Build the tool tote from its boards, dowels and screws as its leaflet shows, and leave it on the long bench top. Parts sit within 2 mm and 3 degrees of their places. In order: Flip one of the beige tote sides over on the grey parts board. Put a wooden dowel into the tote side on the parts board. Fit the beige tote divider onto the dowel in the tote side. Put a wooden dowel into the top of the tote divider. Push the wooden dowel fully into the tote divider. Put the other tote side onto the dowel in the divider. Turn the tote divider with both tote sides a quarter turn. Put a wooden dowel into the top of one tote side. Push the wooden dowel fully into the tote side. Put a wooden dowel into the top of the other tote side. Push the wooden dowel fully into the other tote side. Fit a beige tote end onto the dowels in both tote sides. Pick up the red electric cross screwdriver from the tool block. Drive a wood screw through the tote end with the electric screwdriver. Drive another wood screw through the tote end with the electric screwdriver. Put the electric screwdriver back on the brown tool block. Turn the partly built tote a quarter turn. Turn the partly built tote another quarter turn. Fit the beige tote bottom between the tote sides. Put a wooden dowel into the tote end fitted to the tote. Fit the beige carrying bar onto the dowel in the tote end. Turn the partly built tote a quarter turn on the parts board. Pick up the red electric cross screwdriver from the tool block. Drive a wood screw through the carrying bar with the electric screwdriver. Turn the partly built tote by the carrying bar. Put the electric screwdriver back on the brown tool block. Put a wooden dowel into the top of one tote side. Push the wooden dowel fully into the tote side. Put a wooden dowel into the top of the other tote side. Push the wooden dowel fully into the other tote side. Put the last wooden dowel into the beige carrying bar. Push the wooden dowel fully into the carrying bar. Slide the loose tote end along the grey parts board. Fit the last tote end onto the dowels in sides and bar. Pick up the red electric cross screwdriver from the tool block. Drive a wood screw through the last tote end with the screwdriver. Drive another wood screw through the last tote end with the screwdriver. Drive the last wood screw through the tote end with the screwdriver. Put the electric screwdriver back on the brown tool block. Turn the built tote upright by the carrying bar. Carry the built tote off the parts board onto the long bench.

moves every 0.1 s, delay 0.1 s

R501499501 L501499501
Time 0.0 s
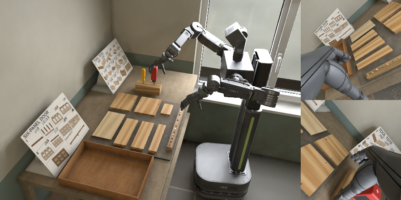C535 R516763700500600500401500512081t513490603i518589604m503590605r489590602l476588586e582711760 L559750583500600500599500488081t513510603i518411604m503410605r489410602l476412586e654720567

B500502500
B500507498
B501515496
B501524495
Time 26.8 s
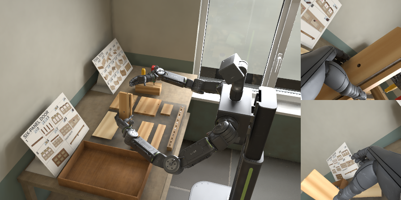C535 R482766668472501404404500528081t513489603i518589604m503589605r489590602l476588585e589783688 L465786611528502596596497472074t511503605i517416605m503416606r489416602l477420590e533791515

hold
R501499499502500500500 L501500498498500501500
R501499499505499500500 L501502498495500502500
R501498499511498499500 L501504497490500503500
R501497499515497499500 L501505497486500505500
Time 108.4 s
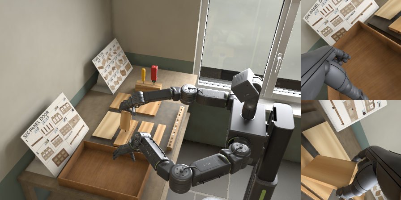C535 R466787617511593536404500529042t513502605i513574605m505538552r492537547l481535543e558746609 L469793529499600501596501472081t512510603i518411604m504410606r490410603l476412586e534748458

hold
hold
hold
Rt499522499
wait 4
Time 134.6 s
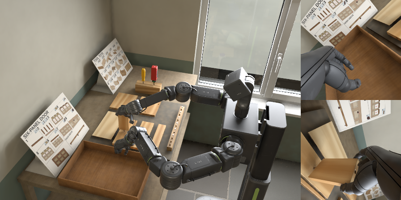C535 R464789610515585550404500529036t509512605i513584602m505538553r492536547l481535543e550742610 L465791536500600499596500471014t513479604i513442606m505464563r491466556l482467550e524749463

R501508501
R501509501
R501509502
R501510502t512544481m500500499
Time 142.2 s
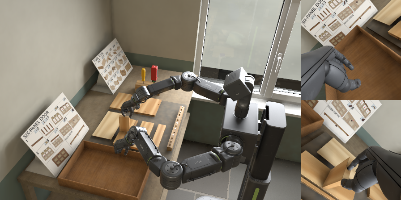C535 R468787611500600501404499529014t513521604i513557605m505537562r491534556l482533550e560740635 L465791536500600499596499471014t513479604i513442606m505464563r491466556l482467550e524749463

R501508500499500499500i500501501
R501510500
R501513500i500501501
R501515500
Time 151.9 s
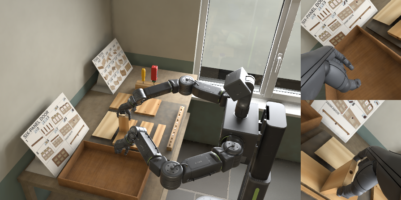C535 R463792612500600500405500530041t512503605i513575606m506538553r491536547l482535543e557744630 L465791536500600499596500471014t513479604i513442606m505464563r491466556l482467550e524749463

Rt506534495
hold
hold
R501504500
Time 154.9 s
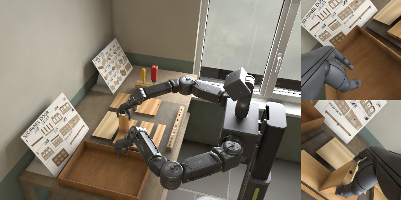C535 R463792612500600500403500526041t515503605i512575605m506538553r491536547l482535543e557744631 L464791536500600499596499471014t513479604i513442606m505464563r491466556l482467550e524749463

Rt500509500i501491500
Rt501500500i500501500
Rt500499500
Rt500499500i500502500
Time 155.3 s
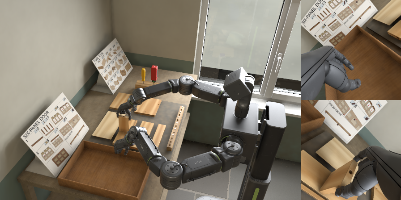C535 R462792612500600500403500526043t515501605i512576605m506538553r491536547l482535543e557744631 L464791536500600499596499471014t513479604i513442606m505464563r491466556l482467550e524749463

Rt500498500i500502500
Rt500495500i500506500m500500501r500499501l500499501
R502499500t499493500i500507500m500499505l500500502
Rt498495500m500500505r500498505l500499503
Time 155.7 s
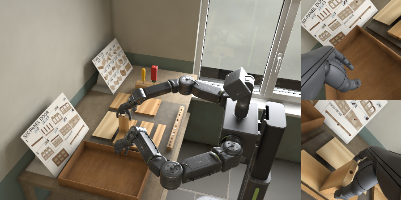C535 R462793612500600500403500525051t515497605i512582605m506537554r491536547l481535543e557744631 L464791536500600499596499471014t513479604i513442606m505464563r491466556l482467550e524749463

Rm500500505r500499503l501498505
R502498500m500500505r500499506
R502494500l500500502
R502489500l500500501
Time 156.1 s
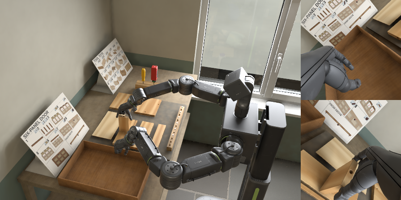C535 R463792612500600500403500525055t513493604i512585605m506537561r491534553l482533548e557744631 L464791536500600499596499471014t513479604i513442606m505464563r491466556l482467550e524749463

R502482500r500500502l500500501
R502477500
R502476500
R501480500l501500501
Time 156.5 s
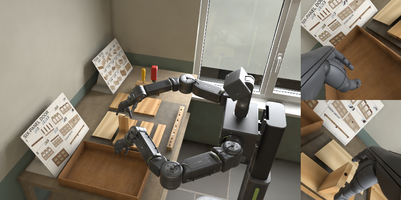C535 R463786612500600500403500525055t513493604i512585605m506537562r491534555l482533549e558742631 L464791536500600499596499471014t513479604i513442606m505464563r491466556l482467550e524749463

R501488500
hold
hold
hold
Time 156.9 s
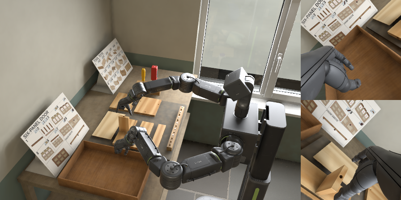C535 R462782612500600500403500525055t513493604i512585605m506537562r491534556l482533550e558740631 L464791536500600499596499471014t513479604i513442606m505464563r491466556l482467550e524749463

L501498500
R502495500e499497498 L501494500e499496502
R502487501e499489499 L501487500e499488502
R502477501e499479498 L502477500e499478502
R502470500e499474498 L502470500e499474502
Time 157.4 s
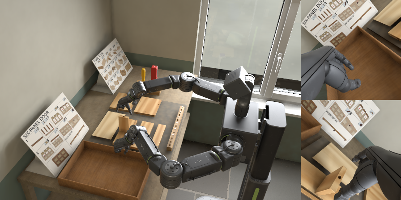C535 R462780612500600500403500525055t513493604i512585605m506537562r491534556l482533550e558738631 L464788536500600499596499471014t513479604i513442606m505464563r491466556l482467550e524748463

R502467500e499472497 L502466500e499472502
R502467500e499471497 L501467500e499471503
R502470500e499473497 L501471501e499472502
R502475500e499477498 L501476501e499476502
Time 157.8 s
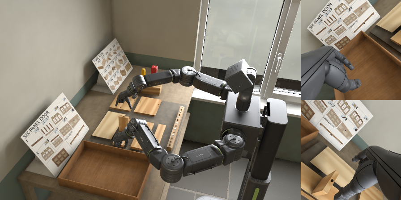C535 R463769612500600500403500525055t513493604i512585605m506537562r491534556l482533550e558728631 L464777536500600499596499471014t513479604i513442606m505464563r491466556l482467550e524738463

R502481500e498480498 L501480501e499478502
R502488501e497486498 L501487500e498485502
hold
hold
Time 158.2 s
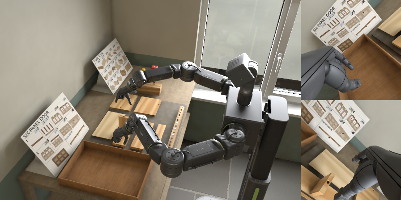C535 R463763612500600500403500525055t513493604i512585605m506537562r491534556l482533550e558720631 L464771536500600499596499471014t513479604i513442606m505464563r491466556l482467550e524730463

R501499500
hold
L502498500
Rt500502500i500499500
R507501501t500508500i500493500
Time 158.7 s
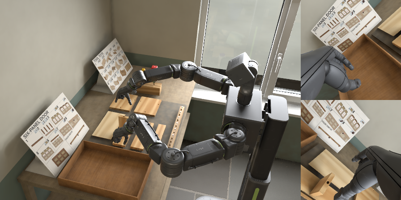C535 R463763612500600500403500525055t513493604i512585605m506537562r491534556l482533550e558720631 L464771536500600499596499471014t513479604i513442606m505464563r491466556l482467550e524730463

R514504501t500512500i500489500
R526510503t500511500i500489500
R538515504t500511500i500489500
R550520505500501500500t500512500i500488500
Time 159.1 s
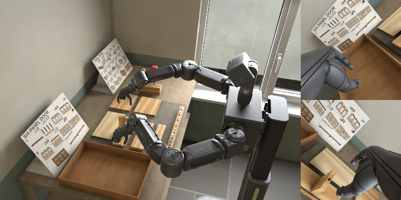C535 R466764612500600501403500525039t513504605i512574605m506537562r491534556l482533550e560720635 L464771536500600499596499471014t513479604i513442606m505464563r491466556l482467550e524730463

R557523506t500511500i500489500
R561524506t500509500i500489500
R562525506499501499500t500508500i500494500
R562526505t500503500i500495500
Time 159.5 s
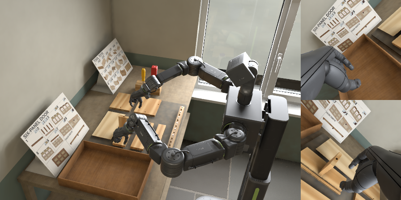C535 R483772614499600501404499526019t513517605i512560606m506537562r491534556l482533550e571721649 L465771536500600499596499471014t513479604i513442606m505464563r491466556l482467550e524730463

R561526505t500504500
R561526506500501499500t500506498i501492498r500500499
R562526506t500502500i500499500
R562526506
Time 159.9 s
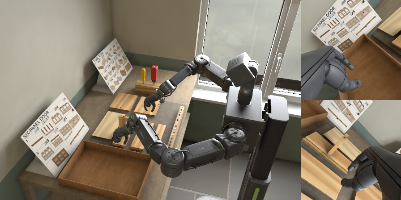C535 R504781616499600500404499527010t513523604i513554605m506537562r491534556l482533550e583724660 L464771536500600499596499471014t513479604i513442606m505464563r491466556l482467550e524730463

R562526505i500503501
R561526505
R561526505500501499500i500501500
R556527505e535512511
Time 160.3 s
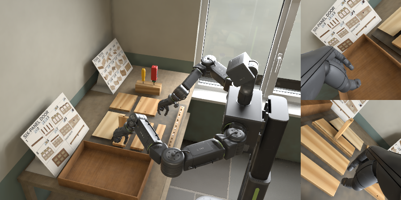C535 R525790617499600501404499528010t513523605i513555606m506537562r491534555l482533550e597729667 L465771537500600499596499471014t513479604i513442606m505464563r491466556l482467550e524730463

R549527504
R536528503
R524527501
R513523500
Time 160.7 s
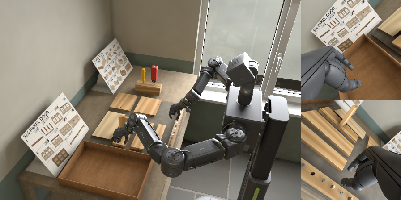C535 R542799619499600500404499529011t513523605i513555606m506537562r491534555l482533550e609733671 L465771537500600499596499471014t513479604i513442606m505464563r491466556l482467550e524730463

R505517500
R502510500
hold
hold
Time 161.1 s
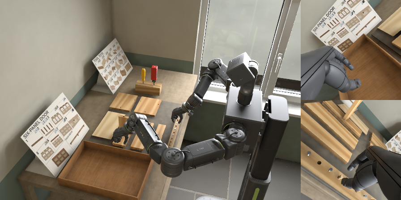C535 R545806619500600500404499528011t513523605i513555606m506537562r491534555l482533550e610736671 L464771537500600499596499471014t513479604i513442606m505464563r491466556l482467550e524730463

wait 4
R500499499
hold
hold
hold
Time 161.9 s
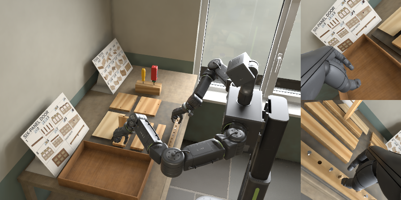C535 R545806619500600500404500528011t513523605i513555606m506537562r491534555l482533550e610737671 L465771537500600499596499471014t513479604i513442606m505464563r491466556l482467550e524730463

R501501500
R501503500
R501507499500501500500
R501509499
R501511498
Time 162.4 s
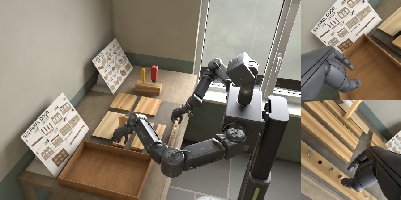C535 R545807619500600500404500529011t513523605i513555606m506537562r491534555l482533550e609737670 L465771537500600499596499471014t513479604i513442606m505464563r491466556l482467550e524730463

R501511499
R501509498499500499500
R501506499
R500503499
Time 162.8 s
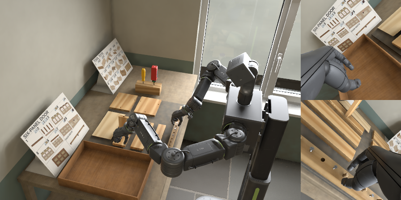C535 R545811619500600500404500529011t513523605i513555606m506537562r491534555l482533550e608739670 L464771537500600499596499471014t513479604i513442606m505464563r491466556l482467550e524730463

hold
hold
hold
Rt500506500i500494500
hold
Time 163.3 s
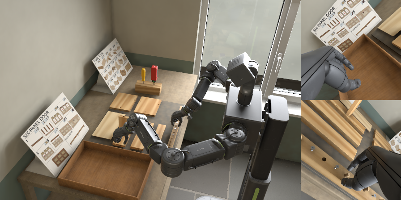C535 R545812618501600499404501529011t513523605i513555606m506537562r491534555l482533550e607739670 L465771537500600499596499471014t513479604i513442606m505464563r491466556l482467550e524730463

Rt500506500i501494500
Rt500506500i501494500
Rt500505500i501494500
Rt500506499i501493499
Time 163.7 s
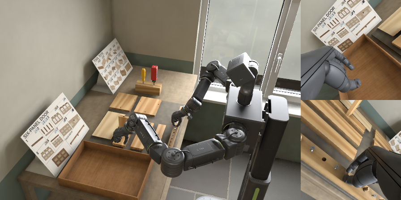C535 R545812618501600499404501529000t513530605i513549606m506537562r491534555l482533550e607739670 L465771537500600499596499471014t513479604i513442606m505464563r491466556l482467550e524730463

Ri501494498
Rt501506497i501494497m500500498r500500498l500500498
Ri500496498m500500497
Rt500506498i500496499r500500497l500500498
